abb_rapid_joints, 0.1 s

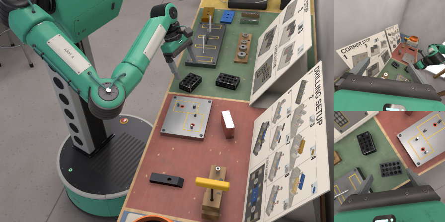R joints 62 7 -83 113 -138 106 95, 455 83 70, 39 1 -92, 0 -100 -2, 98. L joints 5 46 42 121 -78 85 -24, 468 434 332, 66 -68 -33, -71 -70 2, 110. Torso joints 689. Base. Camera 1074 -786 886, -46 55 -69, 80 59 -7
T_ROB_R: MoveAbsJ [62.1,7.1,-82.7,113.3,-138.5,106.1,95.5], vmax, fine, tool0;
T_ROB_R: g_MoveTo 98.0;
T_ROB_L: MoveAbsJ [5.4,46.2,41.6,121.1,-78.2,85.3,-23.7], vmax, fine, tool0;
T_ROB_L: g_MoveTo 110.0;
Set_torso [688.8];
Set_base [0.0,0.0,0.0];

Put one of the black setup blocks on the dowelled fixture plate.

T_ROB_R: MoveAbsJ [63.7,7.3,-84.2,113.0,-137.2,104.4,96.6], vmax, fine, tool0;
T_ROB_L: MoveAbsJ [5.5,46.2,41.6,121.0,-78.1,85.3,-23.7], vmax, fine, tool0;
